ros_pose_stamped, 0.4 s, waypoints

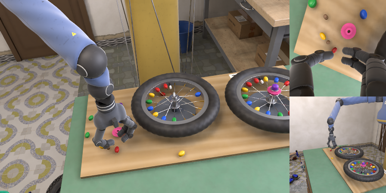R 752 -364 57, -1 1 -100, -33 94 1, 21, tips 0 -23 159, 15 21 160, -15 21 160. Camera 1359 -313 789, -74 9 -67, 22 97 -11
pose: {position: {x: 0.7522, y: -0.3642, z: 0.0571}, orientation: {x: 0.170, y: -0.985, z: -0.004, w: 0.003}}
gripper: {position: 0.0213}
thumb: {thumb_x: 0.0000, thumb_y: -0.0227, thumb_z: 0.1589}
index: {index_x: 0.0152, index_y: 0.0210, index_z: 0.1600}
middle: {middle_x: -0.0152, middle_y: 0.0211, middle_z: 0.1597}

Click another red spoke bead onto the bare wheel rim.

pose: {position: {x: 0.7535, y: -0.3761, z: 0.0445}, orientation: {x: 0.180, y: -0.984, z: -0.003, w: -0.003}}
thumb: {thumb_x: 0.0000, thumb_y: -0.0225, thumb_z: 0.1590}
index: {index_x: 0.0152, index_y: 0.0212, index_z: 0.1600}
middle: {middle_x: -0.0152, middle_y: 0.0212, middle_z: 0.1596}
